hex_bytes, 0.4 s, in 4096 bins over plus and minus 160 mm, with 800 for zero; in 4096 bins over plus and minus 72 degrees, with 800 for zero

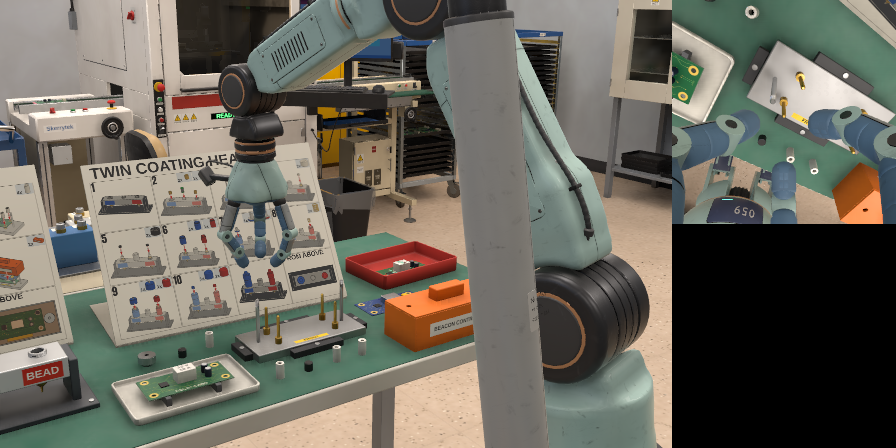R -116 380 1094, 1 100 1, 84 -1 55, 38, tips 0 -27 147, 23 13 146, -24 14 146. Base. Camera 1394, 0 29 96, 100 0 0

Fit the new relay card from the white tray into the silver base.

64D36094380780080FBBA800800800800800800800800800800800800
